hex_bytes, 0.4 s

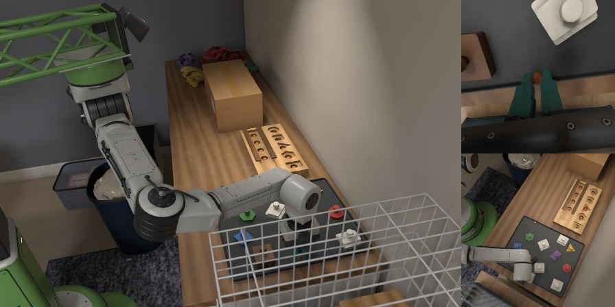R 128 813 660, 0 100 0, 97 0 24, 14. Base. Camera 852, -4 57 82, 100 7 0

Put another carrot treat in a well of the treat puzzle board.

AE48C55307F07ED589E24800800800
